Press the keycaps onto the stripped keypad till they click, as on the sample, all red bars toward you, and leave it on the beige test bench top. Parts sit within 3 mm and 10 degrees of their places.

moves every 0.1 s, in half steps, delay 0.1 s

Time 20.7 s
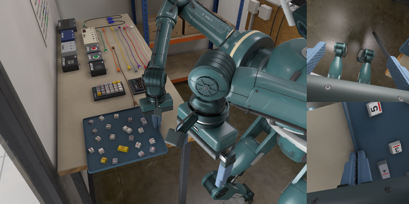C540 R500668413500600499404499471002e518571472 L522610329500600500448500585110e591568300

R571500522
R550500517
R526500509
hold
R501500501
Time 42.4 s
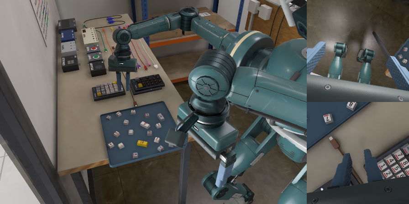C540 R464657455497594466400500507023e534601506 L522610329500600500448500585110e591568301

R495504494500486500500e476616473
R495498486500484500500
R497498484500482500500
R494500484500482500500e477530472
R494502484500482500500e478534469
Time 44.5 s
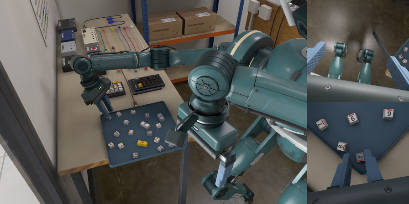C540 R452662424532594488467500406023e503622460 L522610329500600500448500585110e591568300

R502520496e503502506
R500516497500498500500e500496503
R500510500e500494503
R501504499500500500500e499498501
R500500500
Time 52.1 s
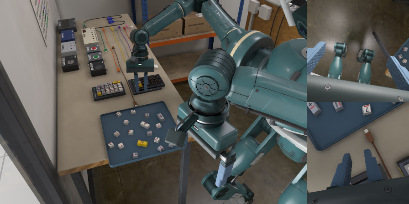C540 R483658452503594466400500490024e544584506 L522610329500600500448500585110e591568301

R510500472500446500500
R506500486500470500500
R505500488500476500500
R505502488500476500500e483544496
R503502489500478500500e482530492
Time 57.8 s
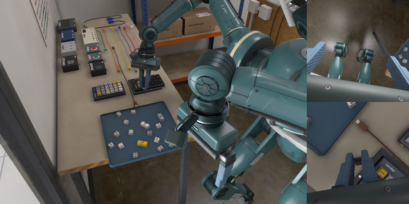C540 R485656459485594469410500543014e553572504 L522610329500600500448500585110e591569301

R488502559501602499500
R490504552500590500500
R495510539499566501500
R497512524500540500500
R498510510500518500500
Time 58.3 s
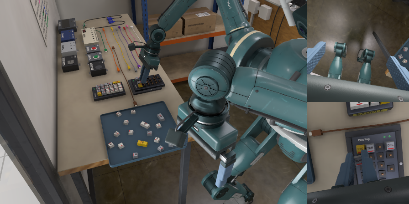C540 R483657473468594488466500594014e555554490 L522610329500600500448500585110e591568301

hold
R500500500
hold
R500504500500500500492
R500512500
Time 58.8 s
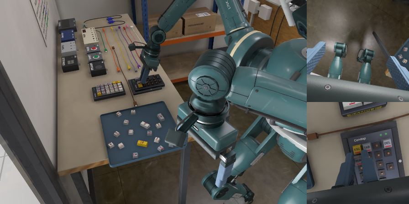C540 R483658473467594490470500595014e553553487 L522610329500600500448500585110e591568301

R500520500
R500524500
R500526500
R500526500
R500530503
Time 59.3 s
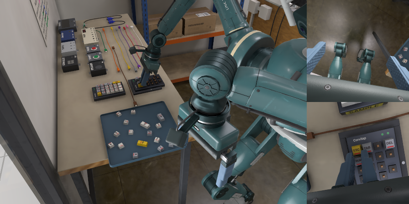C540 R483662473466594490470499595013e550554487 L522609329500600500448500585110e591568301

R501532501
R501526501
R500510500
R500502500
hold
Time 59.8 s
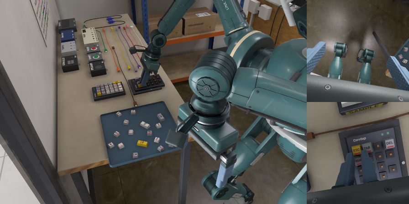C540 R483662473466594490470499595013e550554487 L522610329500600500447500585110e591568300

hold
hold
hold
R500500500499500499510
hold
R499500501
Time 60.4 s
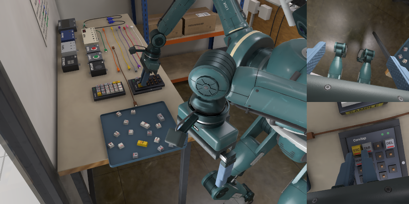C540 R483662473467594490470500595018e551554487 L522610329500600500448500585110e591568301

hold
hold
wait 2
R500498500
R500494500
R500486500
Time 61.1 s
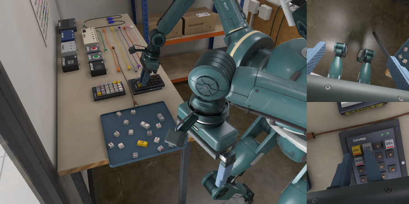C540 R482661473467594489470500595023e551554488 L522610329500600500448500585110e591568301

R505482488500490500500
R515484463500466500500
R525488432500438500500e518520532
R537494400500410500500e508538544
R543498381500390500500
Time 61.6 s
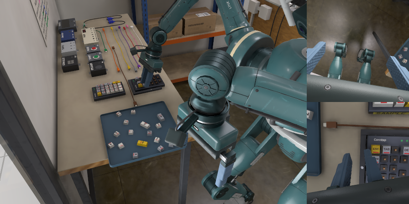C540 R486658463473594480441500581023e555556492 L522610329500600500448500585110e591568301

R548500377500384500500
R547500382500386500500
R544500391500394500500e430568512
R541504402500404500500e421566496
R533516422500424500500
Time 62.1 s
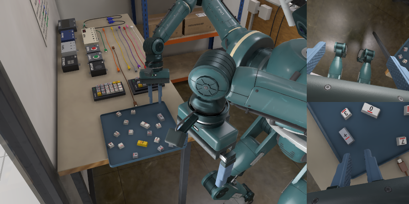C540 R498658431503594467400500491023e544573501 L522610329500600500447500585110e591568301

R523528447497448500500
R511522474497474500500
R502508490
hold
R500500500500500500500
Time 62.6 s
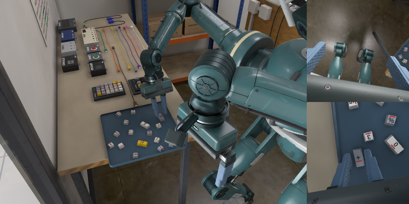C540 R502662422514594469409500459023e532582498 L522610329500600500448500585110e591569301

hold
R501508499
R503518497
R503520497
R501516499
R500508500500498500500
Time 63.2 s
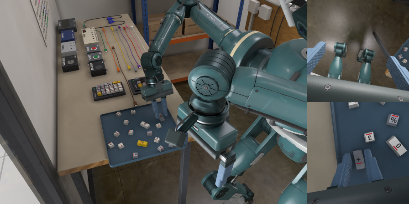C540 R503665421514594469409500459023e531583497 L522610329500600500448500585110e591569301

hold
hold
hold
R500500500500500500494
hold
hold
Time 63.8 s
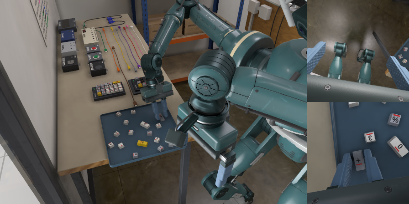C540 R503666421514594469409500458022e530584497 L522610329500600500448500585110e591569301

R500500500500500500494
hold
R500500500500500500495
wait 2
R500492500
R500478500
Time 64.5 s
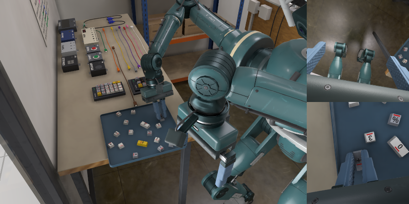C540 R503666421515594469409500458013e530584497 L522610329500600500448500585110e591569301

R496466514500512500500e525478510
R489458539500530500500e551462518
R482462567500550500500e575450524
R474478591500566500500e587444519
R469490606500578500500
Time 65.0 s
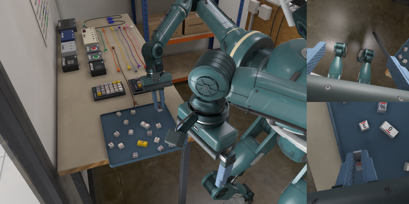C540 R501657429508594467403500478013e541576501 L522610329500600500448500585110e591568301

R467498619500586500500
R465500626501590499500
R465500628501592499500
R465500628501592499500
R466502630501592499500
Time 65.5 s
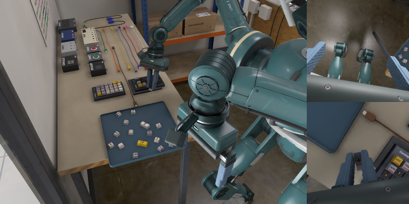C540 R492656461482594471416501554013e561564501 L522610329500600500448500585110e591568301

R469504622501584499500
R478510592501564501500
R487514557501540501500
R493510525503518500500
R498504507501506499500
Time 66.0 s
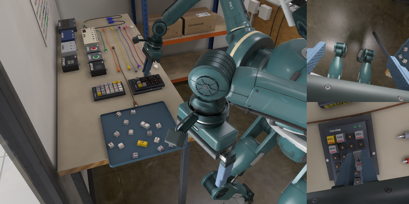C540 R485658488467594489468500595013e561558496 L522610329500600500448500585110e591568301

R500500500500500500500
hold
hold
R500510497500498500492
R500520497
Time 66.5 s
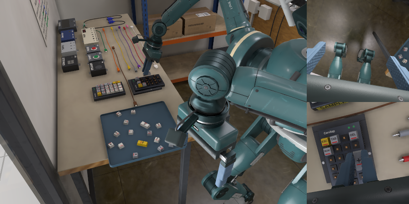C540 R485658489467594490470500595013e561557495 L522610329500600500448500585110e591568301

R500526497
R499524499
R500524500
R500530500
R500532500
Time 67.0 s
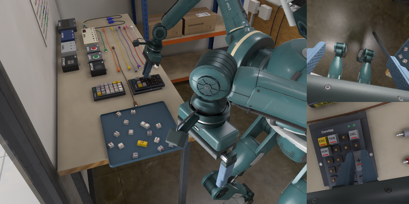C540 R485662489466594490469499595013e558559496 L522609329500600500448500585110e591568301

R500530500
R500518500
R500506500
R500502500
hold
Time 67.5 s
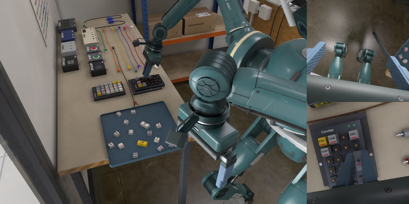C540 R485662489467594490469499595013e559559496 L522610329500600500447500585110e591569301

hold
hold
R500502500499500499510
R500502500499500499508
R497500500500500500500
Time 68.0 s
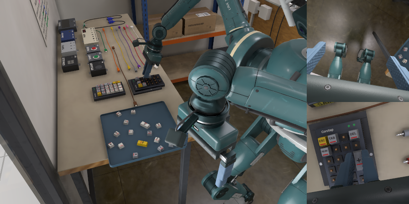C540 R485662489468594489469500595020e559559496 L522610329500600500448500585110e591568301

hold
R500498500
hold
hold
R500498500
R500496500
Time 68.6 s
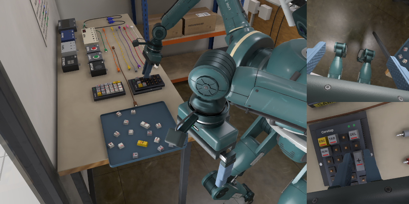C540 R485662489467594490469500595021e558559496 L522610329500600500448500585110e591568301

R500490500
R499482496500498500500
R493482474500486500500e500494494
R486488448500472500500
R478494415500454500500
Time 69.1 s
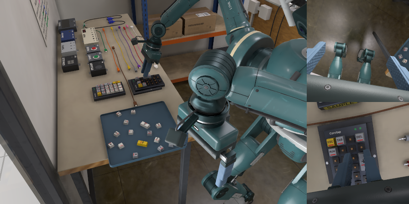C540 R484658485468594487463500593021e560558495 L522610329500600500448500585110e591568301

R472498391500440500500
R471500381500436500500
R470500379500434500500
R470498379500434500500
R471500381500434500500
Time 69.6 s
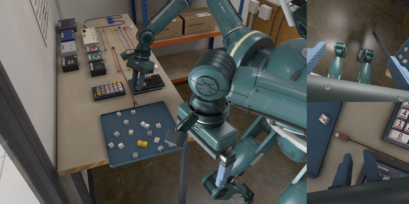C540 R476658455480594473419500558021e548565497 L522610329500600500448500585110e591568301

R472500385499436501500e420550480
R473498390499440501500
R473498392499440501500
R473498392499440501500
R472498388499440501500
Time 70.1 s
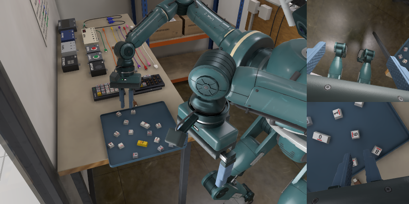C540 R468658426499594467400500504021e526577489 L522610329500600500448500585110e591568301

R472498382497436500500
R471500381497434500500
R471502381499434501500e440534374
R479512398499444501500e454542388
R486526427497460500500
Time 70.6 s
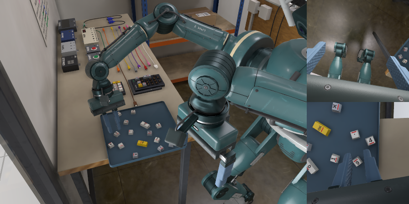C540 R461658395518594472415500447021e507583460 L522610329500600500448500585110e591568301

R491526460499478501500
hold
hold
R500500500500500500500
hold
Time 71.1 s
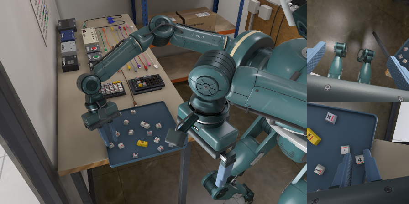C540 R459662388522594474423500436021e503589448 L522610329500600500448500585110e591568301

hold
R500504503
R500514506
R498518507e500500497
R499516501e502498493
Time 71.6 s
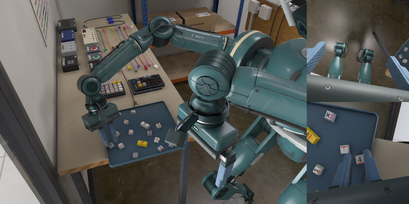C540 R459664389522594474423500436021e503589448 L522610329500600500448500585110e591568301

R499510499e500498492
R500508500e500498494
R503504503e501498504
R510500508e501500516
R510502508
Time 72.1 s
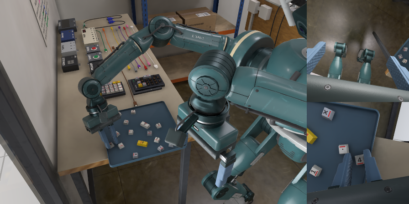C540 R459666389522594474423500436021e503589446 L522610329500600500448500585110e591568301

R504504504
hold
hold
R500500500500500500494
R500500500
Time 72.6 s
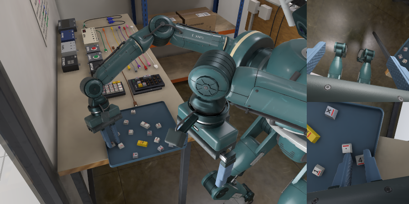C540 R460666390522594474423500436021e503589448 L522610329500600500448500585110e591568301

R500500500500500500494
hold
hold
R500490500500500500495e500504508
R500476500e501502513
R505464517500510500500e508486533
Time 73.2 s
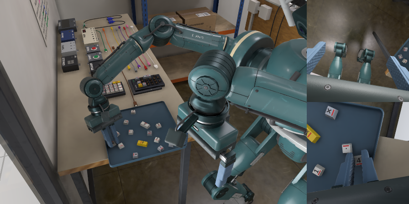C540 R460666390522594474423500436014e503589449 L522610329500600500448500585110e591568301

R513456539500526500500e521470565
R523460568500546500500e536460597
R532476595501562499500e554460620
R538490608501570499500e567474628
R540498607501570499500e574492624
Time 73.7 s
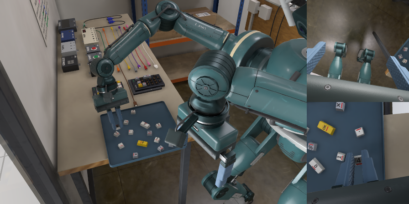C540 R465656404512594468407500463014e511582469 L522610329500600500448500585110e591568301

R536502600501566499500e575508610
R531502585501556499500e569516589
R527502578501550499500e564508569
R524500575501548499500e567486550
R525500579501550499500e570464534
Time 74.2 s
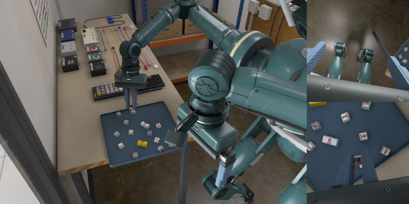C540 R474656428493594466402500519014e530583497 L522610329500600500448500585110e591568301

R527500584503552500500
R529500589503556500500
R534502604501566499500
R540502617501574499500
R544502621501576499500e576416462
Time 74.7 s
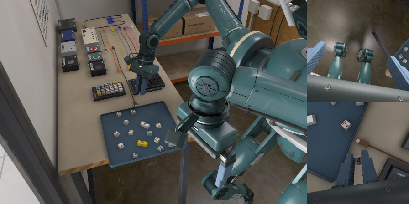C540 R482656451477594474424500565014e551570502 L522610329500600500448500585110e591568301

R541504608501568499500e549416440
R527510581501550499500e516440443
R516514550500530500500e498468462
R507508523500514500500e495486483
R503502506
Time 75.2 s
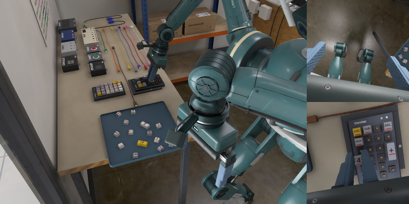C540 R491658475467594489468500595014e562553491 L522610329500600500448500585110e591568301

hold
hold
R500510500500496500492
R500520497500494500500
R499524499
